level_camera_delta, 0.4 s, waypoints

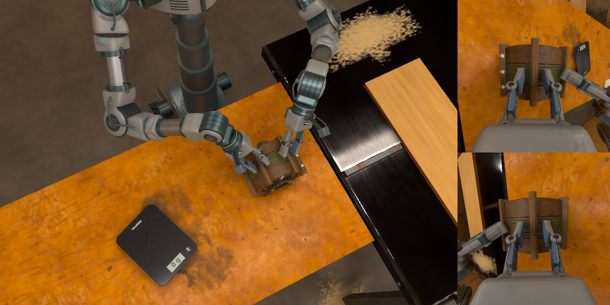R 90 1252 390, 59 77 -24, -79 50 -36, 34. L 183 1253 433, -21 76 -61, -79 -50 -35, 34. Base. Camera 1424, 0 95 32, 100 0 0

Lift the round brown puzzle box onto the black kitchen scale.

R500501500500501500466 L499501498500500500466 B500500500
